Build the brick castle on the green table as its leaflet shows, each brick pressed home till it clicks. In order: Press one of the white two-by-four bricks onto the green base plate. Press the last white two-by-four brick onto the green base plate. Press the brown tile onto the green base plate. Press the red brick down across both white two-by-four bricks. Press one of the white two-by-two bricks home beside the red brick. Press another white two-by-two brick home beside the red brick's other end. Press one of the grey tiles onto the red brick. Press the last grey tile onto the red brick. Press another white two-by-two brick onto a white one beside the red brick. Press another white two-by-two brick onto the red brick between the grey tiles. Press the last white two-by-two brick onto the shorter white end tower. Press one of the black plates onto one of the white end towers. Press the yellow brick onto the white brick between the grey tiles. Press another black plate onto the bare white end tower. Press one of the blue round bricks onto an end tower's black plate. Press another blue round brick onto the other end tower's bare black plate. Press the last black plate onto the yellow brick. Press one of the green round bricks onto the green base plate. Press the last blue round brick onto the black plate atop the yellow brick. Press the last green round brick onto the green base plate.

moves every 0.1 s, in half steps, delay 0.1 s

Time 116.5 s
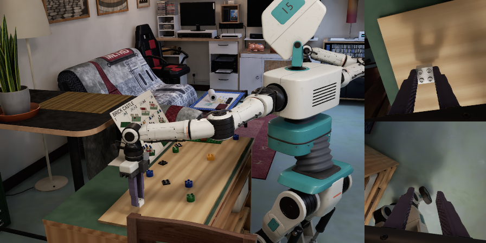C519 R655657760500600500600500501044e724613747 L452687567499600499542501591031e527614556

L555484611e508504494
L555486611e500502500
L555488611502498498500e490500506
L555488611e482500512
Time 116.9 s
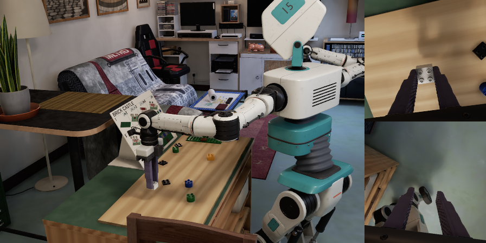C519 R655657760500600500600500501044e724613747 L464683591499600499541501591031e530614554

L557490611502498498500e474500519
L557492611e467500525
L555494611
L555494611502498498500
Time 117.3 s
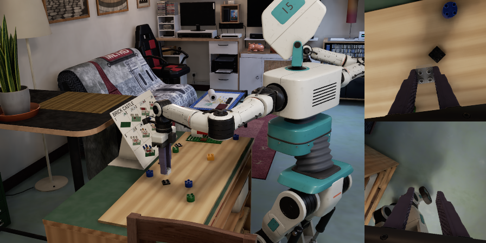C519 R655657760500600500600500501044e724613747 L476681615499600500539501592031e525614558

L555494609
L555496609
L555498609500498498500
L555498609
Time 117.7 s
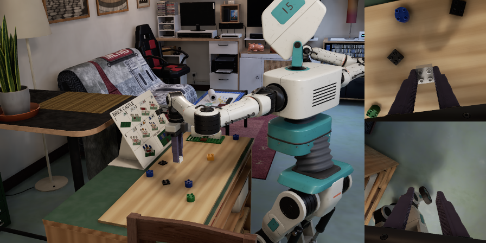C519 R655657760500600500600500501044e724613747 L489680639499600500539501592031e514613569

L555498609
Re502500500 L555498609502498500500e452492595
L555500609
L553500609502498500500
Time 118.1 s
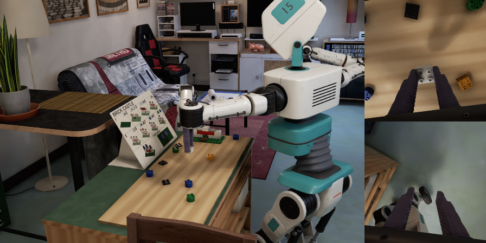C519 R655657760500600500600500501044e724613747 L501679663500600499537501593031e501613589

L555502609
L555502609502498500500
L555502609e495498616
L553504609e505492614
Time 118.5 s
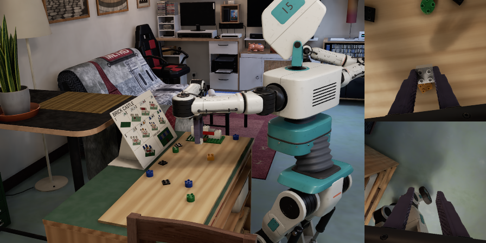C519 R655657760500600500600500501044e724613747 L513680687500600499536501593031e495612615

L553504609502498500500
L553504609
L555504607
L555506607502498500500
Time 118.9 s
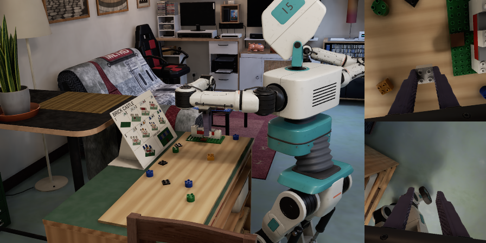C519 R655657760500600500600500501044e724613747 L525680712500600499535501594031e499612642

L549506601
L542506589
L532508565
L517508538
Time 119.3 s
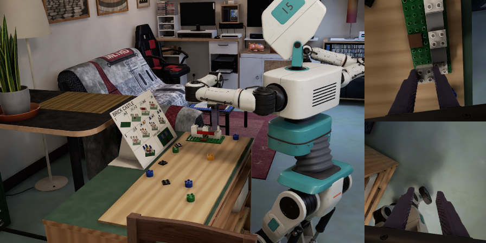C519 R655657760500600500600500501044e724613747 L536682733500600499534501594031e510613664

L504506516
hold
hold
L500500500
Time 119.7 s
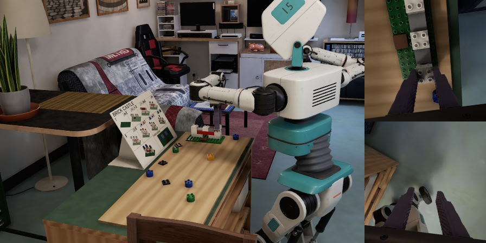C519 R655657760500600500600500501044e724613747 L539683739500600500534500594031e513614668

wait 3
L498502500
L498504500
L500508500
L500510500
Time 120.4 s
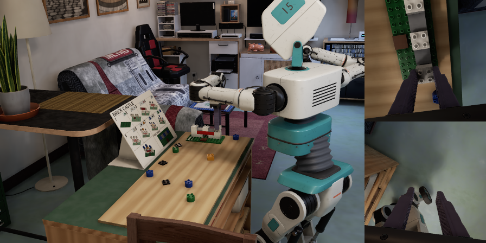C519 R655657760500600500600500501044e724613747 L538684739500600500534500594031e513614668

L500510500
L500508500
L500510500
L500516500
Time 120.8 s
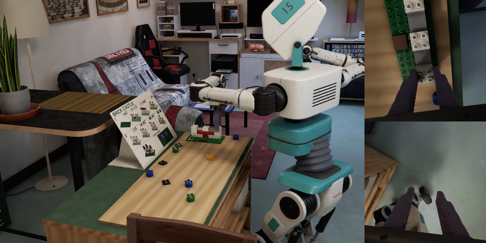C519 R655657760500600500600500501044e724613747 L538685739500600500534500594031e513615668

L500520500
L500522500
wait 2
L500510500
L500504500
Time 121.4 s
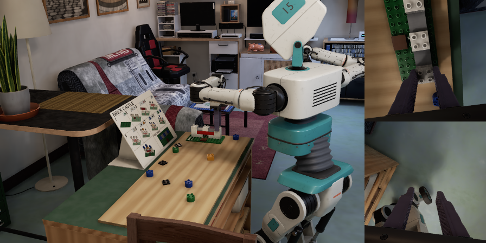C519 R655657760500600500600500501044e724613747 L538686739500600500534500594031e513615668

L500502500
hold
hold
L500502500500500500514
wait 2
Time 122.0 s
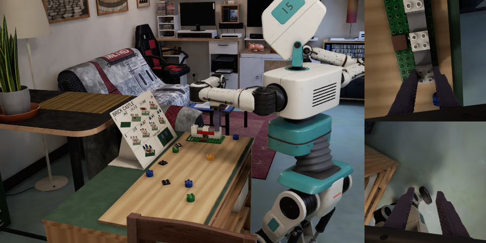C519 R655657760500600500600500501044e724613747 L538686739500600500534500594031e513615668

hold
hold
hold
L500490500
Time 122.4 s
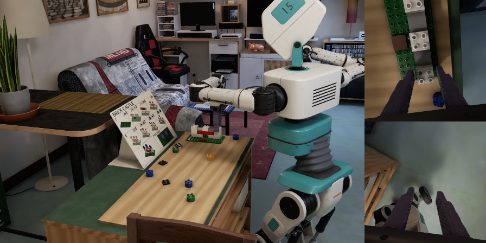C519 R655657760500600500600500501044e724613747 L538686739500600500534500594045e513615668

L498474500
L486466496500506500500
L466468489500514500500
L439478480500524500500
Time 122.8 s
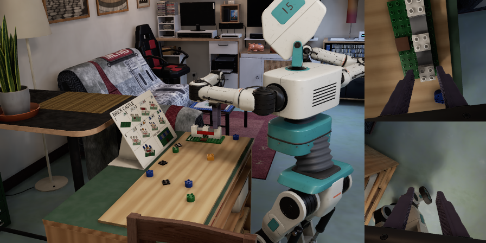C519 R655657760500600500600500501044e724613747 L536681738500600500537500593045e513613667

L413488470500536500500
L397496465500544500500
L389506463500546500500
L389520461500546500500
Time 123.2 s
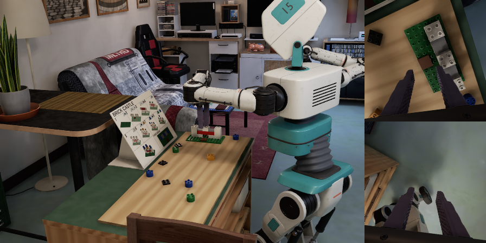C519 R655657760500600500600500501044e724613747 L517679731500600500562500579045e506612658

L389532461500546500500
L397538465500544500500
L411540470500538502500
L435536478500528502500
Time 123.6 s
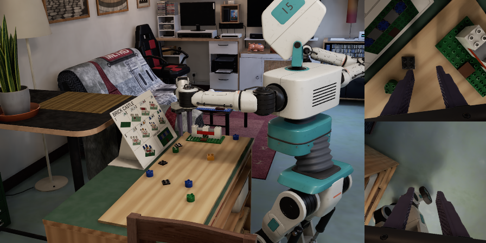C519 R655657760500600500600500501044e724613747 L493685723501600500584499554045e502615649

L462526487500516502500
L482514496500508502500
L494506498
hold
